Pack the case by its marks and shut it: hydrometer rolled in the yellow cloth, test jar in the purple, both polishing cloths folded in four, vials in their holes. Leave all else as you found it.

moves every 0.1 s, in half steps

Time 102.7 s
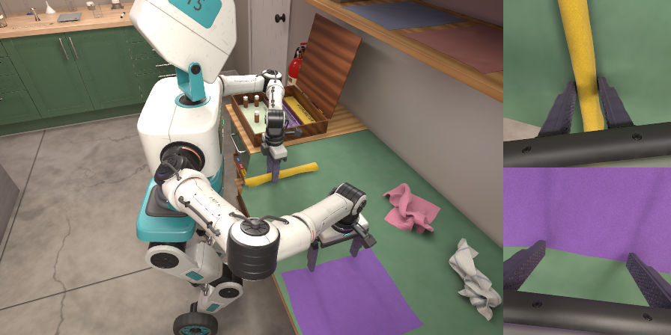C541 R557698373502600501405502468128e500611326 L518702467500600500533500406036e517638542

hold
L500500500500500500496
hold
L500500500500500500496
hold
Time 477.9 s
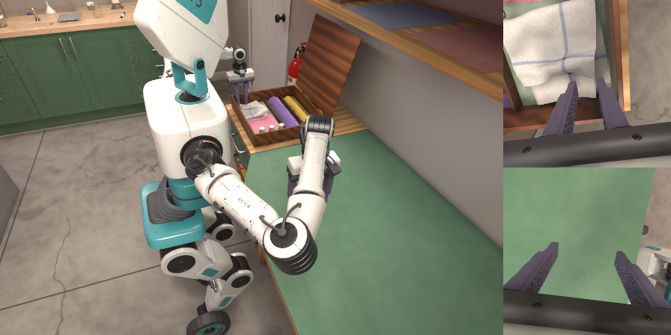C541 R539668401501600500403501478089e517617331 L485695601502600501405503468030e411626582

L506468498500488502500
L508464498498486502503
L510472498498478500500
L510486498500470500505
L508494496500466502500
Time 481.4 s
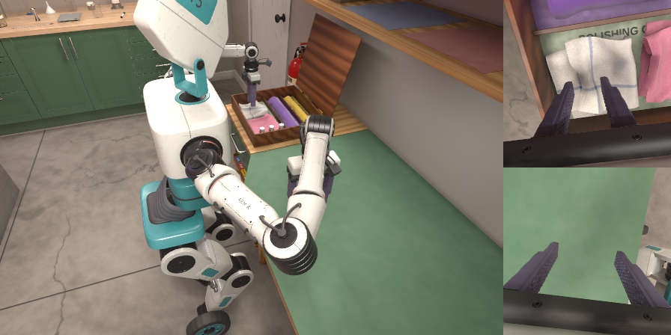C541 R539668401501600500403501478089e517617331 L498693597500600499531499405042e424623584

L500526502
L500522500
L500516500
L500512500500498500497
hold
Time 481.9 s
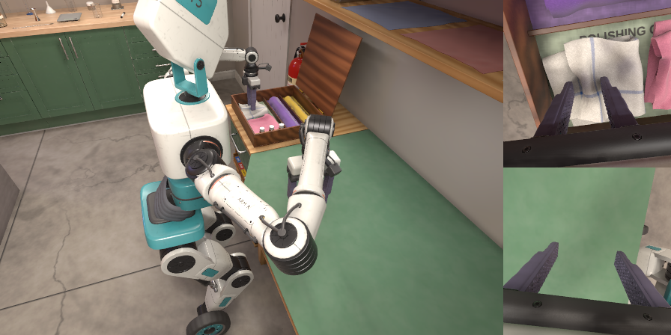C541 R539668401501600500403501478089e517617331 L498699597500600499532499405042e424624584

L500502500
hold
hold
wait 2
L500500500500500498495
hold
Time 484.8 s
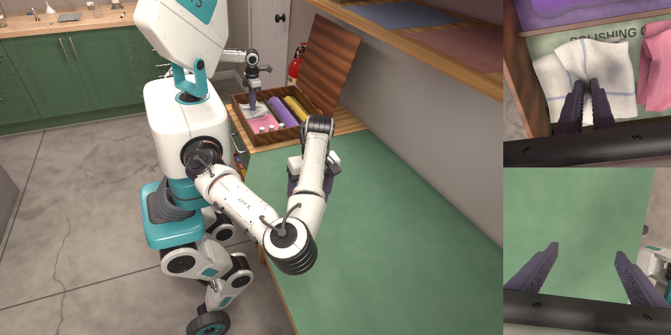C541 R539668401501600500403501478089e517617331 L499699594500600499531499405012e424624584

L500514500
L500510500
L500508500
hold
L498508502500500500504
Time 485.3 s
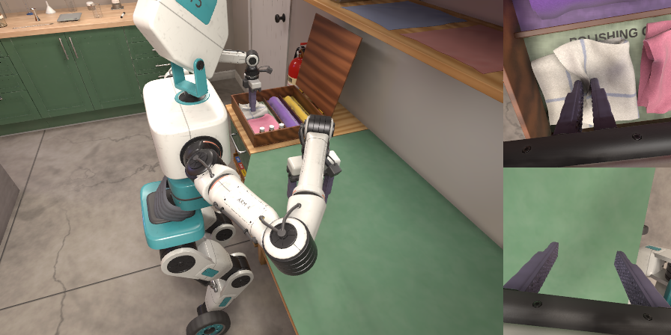C541 R539668401501600500403501478089e517617331 L499700594500600499531499405013e425624585

L498508504
L498506506498500500509
L496506506
L496506508500498500514
L496506508
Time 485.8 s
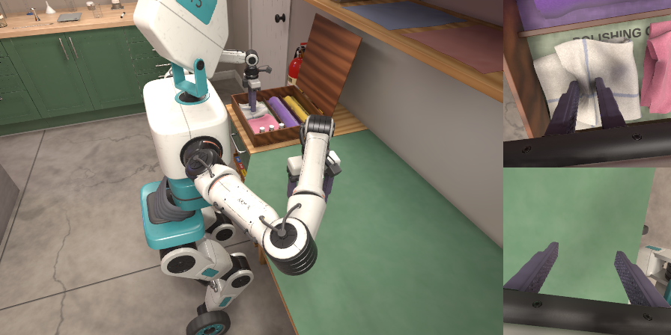C541 R539668401501600500403501478089e517618331 L498700595501600499532499405026e424624584

L496506508500500502505
L496506508
L496508508500500500505
L496506508
L494506508500500502505
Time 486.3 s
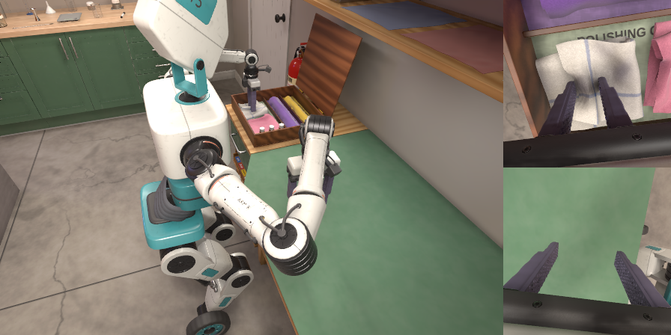C541 R539668401501600500403501478089e517617331 L498700596501600499531498405036e424624584

L494506508
L496506508500500500505
L496508508
L496508508
L496506506
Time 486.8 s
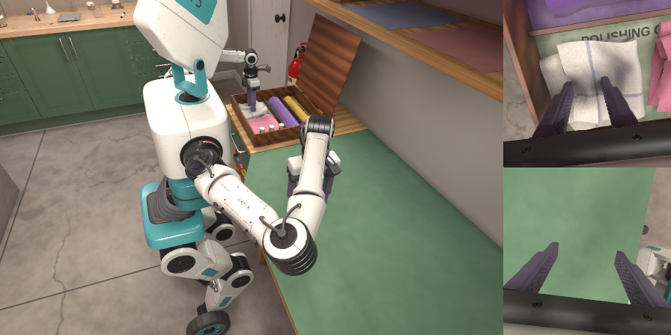C541 R539668401501600500403501478089e517617331 L498700598501600499531498405045e424624584

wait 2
L498500502
L498500502502498502500
L498498502
L498496500
hold
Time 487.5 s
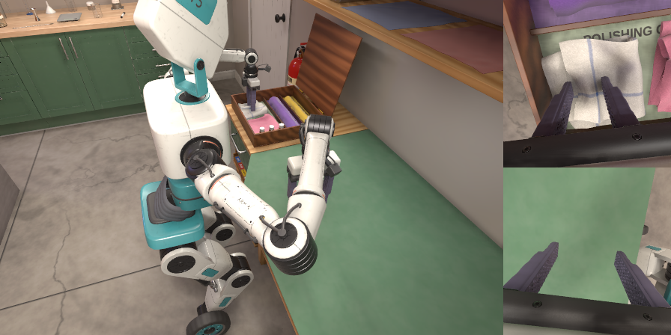C541 R539668401501600500403501478089e517618331 L497700598500600500532500405045e424624584

hold
hold
L500496500500500500494
L500494500500500500490
L500496502500500500489
L500500502500500500486
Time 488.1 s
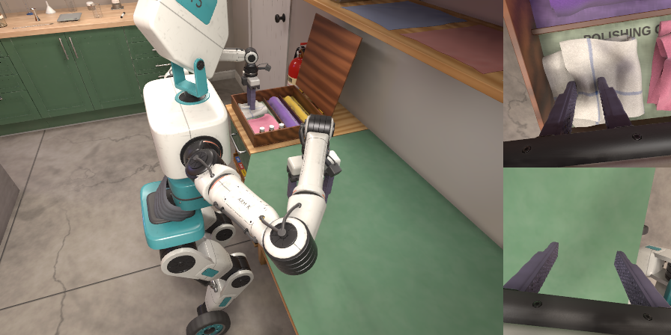C541 R539668401501600500403501478089e517617331 L497699598500600500532500405034e424624584

L500500502
L500500502500500500495
L500500502
L498500502500500500494
L498500502
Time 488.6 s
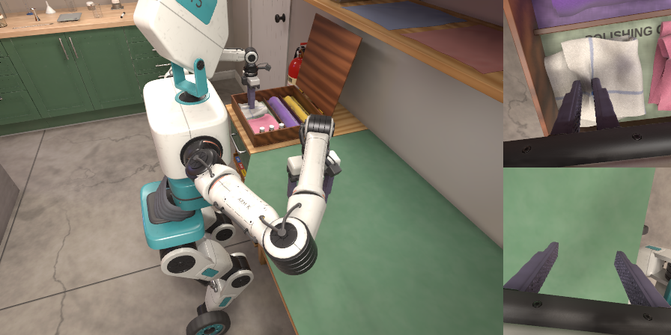C541 R539668401501600500403501478089e517617331 L497699599500600500532500405017e424624584

L498500504500500500495
hold
hold
L500500502
hold
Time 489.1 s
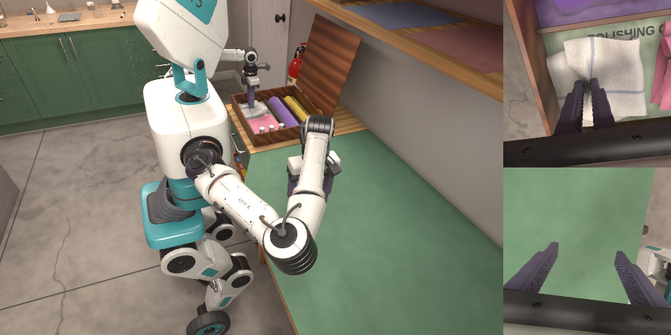C541 R539668401501600500403501478089e517617331 L497699600500600500532500405012e424624584

L500500502
hold
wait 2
L500504500
L500510500
L500512500
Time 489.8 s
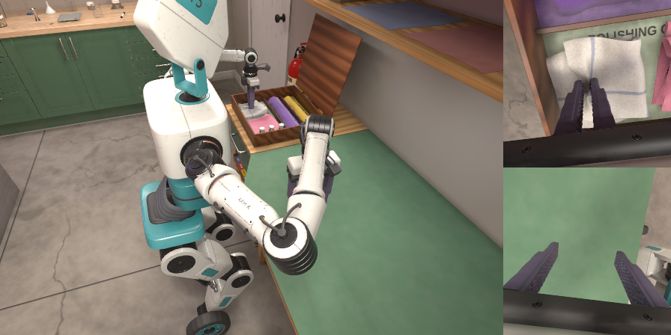C541 R539668401501600500403501478089e517617331 L497700600500600499532500405012e424625584

L500510500
L498508500
hold
L498508502500500500504
hold
L498506504500500502509
L496506506
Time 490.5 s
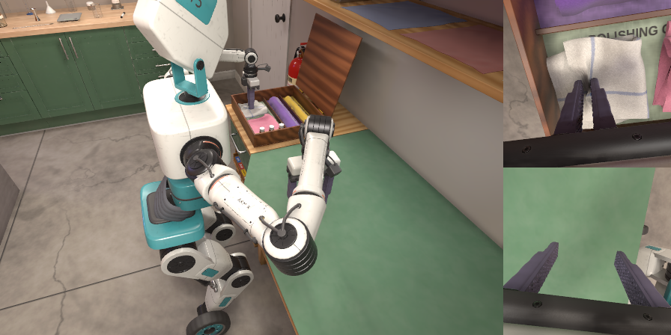C541 R539668401501600500403501478089e517617331 L497700600500600500532500405017e424625584

L496506506500500500513
L496506506
L496508506500500500505
L496506506
L494506506500500502505
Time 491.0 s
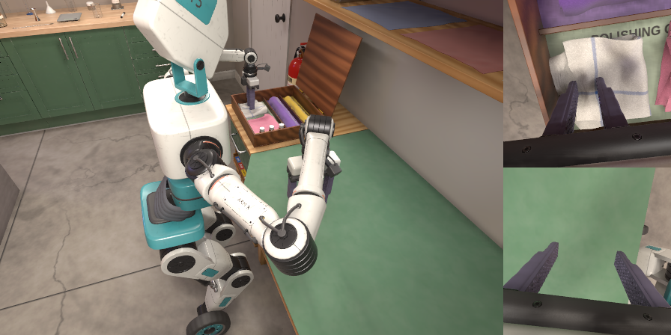C541 R539668401501600500403501478089e517617331 L496700601500600500532500405034e424625584

L494508508
L496508506500500500504
L496506506
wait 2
L496508504
hold
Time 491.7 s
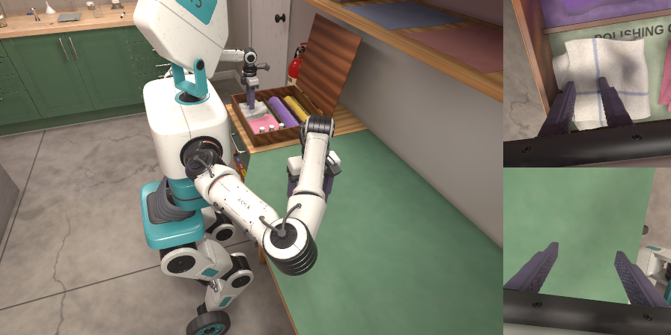C541 R539668401501600500403501478089e517617331 L496700602501600500531500405037e423625584

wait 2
L496506502498498502500
L498506500
L500508496500500502500
L502506492
L502506490
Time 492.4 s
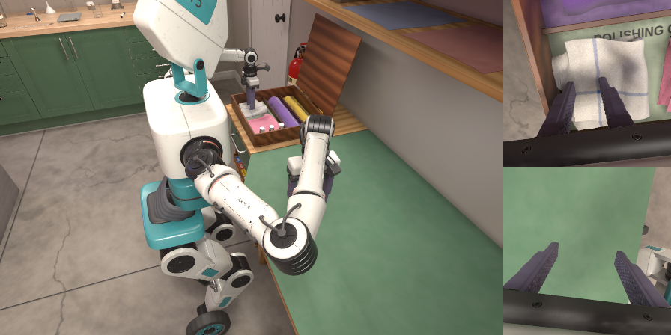C541 R539668401501600500403501478089e517617331 L496700602500600500532500405038e424625584

L503506488
L503506488
L502506490
L502506492
hold
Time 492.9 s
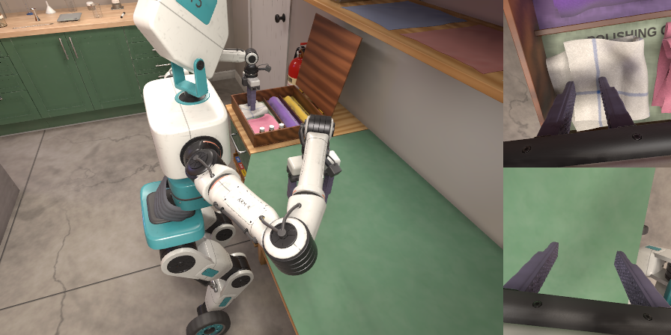C541 R539668401501600500403501478089e517617331 L497700600500600500532500405038e424625585

hold
hold
L500492498
L500482498
L500470498
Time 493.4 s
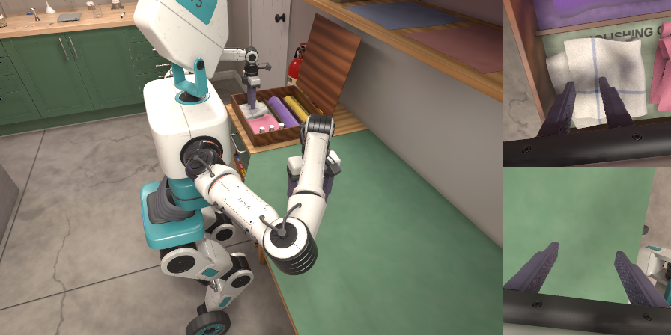C541 R539668401501600500403501478089e517618331 L497698599499600500532500405038e424624584

L500462498
L500454500
L500452500
L500456500
L500464500
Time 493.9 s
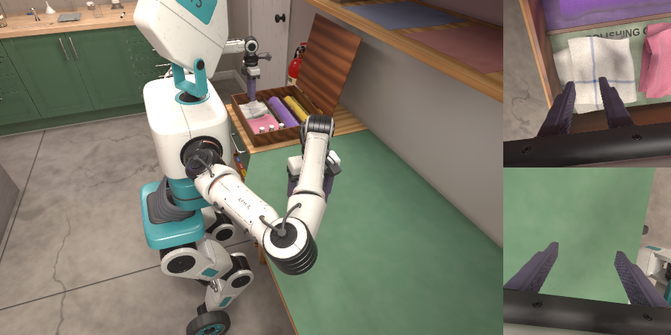C541 R539668401501600500403501478089e517617331 L497686599500600500532500405038e424623584

L500474500498502500500
L502482502
L500490502500500500500
hold
hold
hold
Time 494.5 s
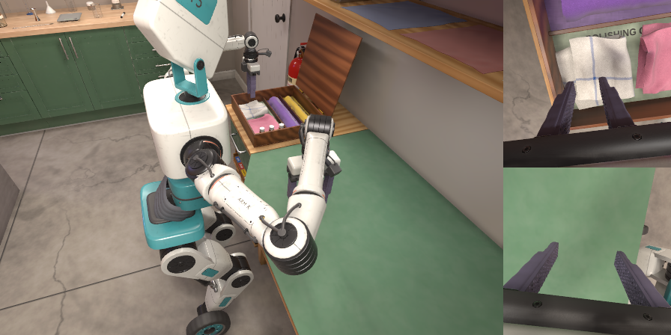C541 R539668401501600500403501478089e517617331 L497682599500600499531499405038e424622584

R507494518508502502500 L498488498500500500509
R514484537516504501496 L494474496500500500523
R519476555522504499500 L486460497
R523472567528506501493 L480454495502498500529
R528468577532508501500 L469458489
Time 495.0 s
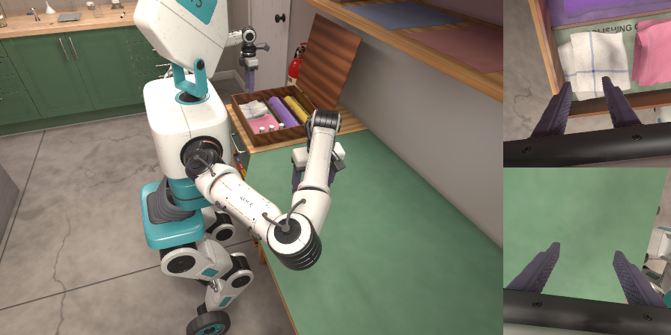C541 R543663412500599515402503481082e519616333 L494674598500600500532500405058e422621584

R530464583536510500496 L461466486500500500512
R528462583536510500500 L453474484
R528462583536510500497 L449476482500500500504
R532462583536510498500 L447478480
R532460583536510498497e508494508 L445480479500500502504
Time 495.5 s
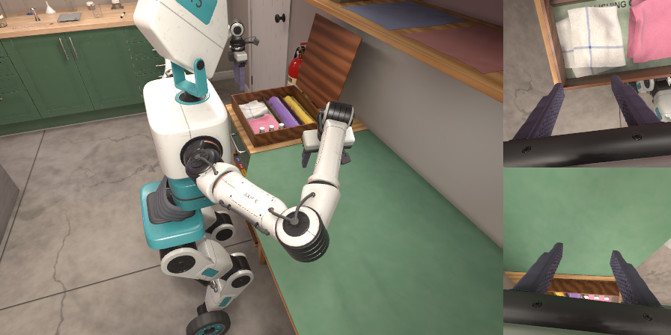C541 R550654433502590544401506491075e523616337 L483667594501600500532500405074e411624582

R530460583536508500500 L445480479
R530462577534508500500 L447480480498500502504
R523472557526506501500 L459486484
R516480537518506499500e502504502 L473490489e480500493
R511486530512504499500 L480492493e484494493
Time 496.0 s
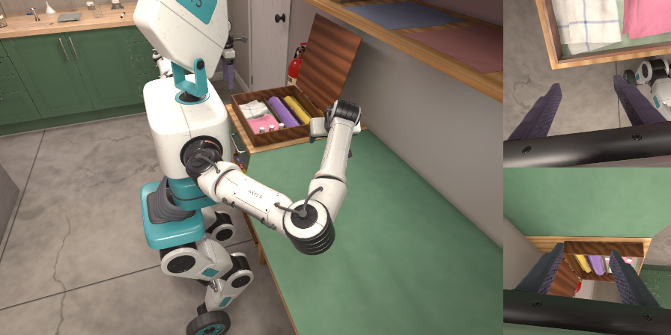C541 R557645452505574567400507500072e526615340 L470662589500600500532500405082e402627580

R511488530510504500497e504496506 L482492493e482492493
R511486530510504500500e509500512 L482492495e482492493
R514482535512504499500 L478492491500500500503e479492489
R525474557516506501500 L463484486e465488482
R534466577520510503500 L451482482500500500506e451484474
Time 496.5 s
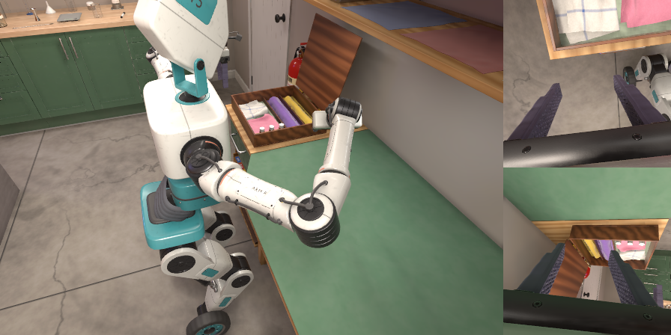C541 R562639463508565575400506506069e530614345 L463659586500600500532500405082e396624577

R536462584520512503500 L453484482e453484474
R536462584522512503497 L461486486498500500507e465484478
R538462584522510501500 L471488489
R538464582522510501500 L480492493
R538462584522512503500
